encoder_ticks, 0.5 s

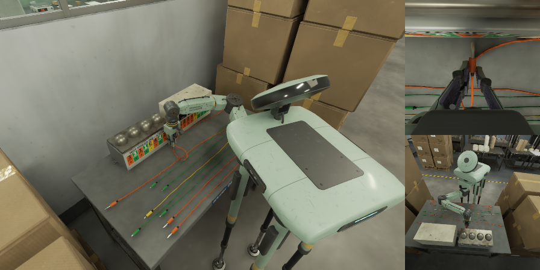R joints 15 103 -80 108 103 -94 65, 590 309 63, 5 2 -100, 49 -87 0, 14. Torso joints 581. Base. Camera -331 499 952, 69 -28 -67, -36 -93 3
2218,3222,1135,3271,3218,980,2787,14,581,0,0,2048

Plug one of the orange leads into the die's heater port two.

2210,3222,1135,3259,3215,981,2782,0,580,0,0,2048
